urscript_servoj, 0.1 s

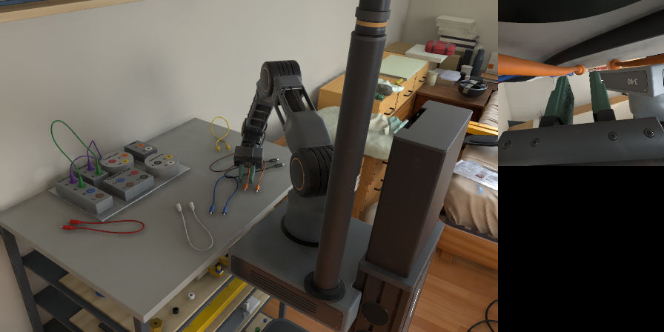R joints 38 59 87 20 88 13, 387 -173 32, -39 73 -56, -88 -47 -1, 23. Torso joints 518. Base. Camera -283 806 772, 48 -72 -50, -82 -58 4
servoj([0.6596, 1.0256, 1.5119, 0.3453, 1.5384, 0.2282])
rq_move(192)
set_torso([0.518])
set_base([0.000, 0.000, 0.0000])

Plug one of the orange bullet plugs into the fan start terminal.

servoj([0.6572, 1.0401, 1.5259, 0.3512, 1.5092, 0.2218])
set_base([0.000, 0.000, 0.0001])
